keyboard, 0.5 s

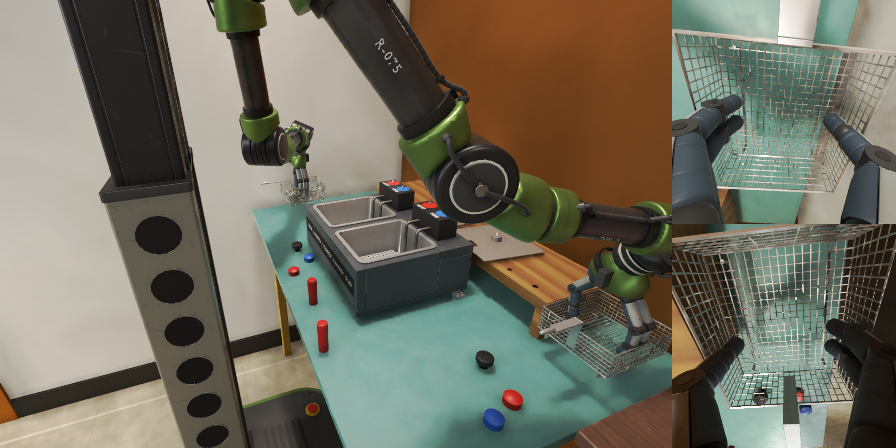R 473 465 511, 0 100 0, 34 0 -94, 84, tips 0 -51 146, 12 50 147, -12 50 147. L -154 466 1329, 0 100 0, -34 0 94, 84, tips 0 51 146, 12 -50 147, -12 -50 147. Base. Camera 1321, -1 43 90, 100 3 0

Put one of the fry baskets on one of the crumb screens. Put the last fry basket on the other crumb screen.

R> d1 r14 z42 thumb 0 -5 -1 index 0 4 -1 middle 0 4 -1 L> d1 r13 z42 thumb 0 5 -1 index 0 -5 -2 middle 0 -5 -1
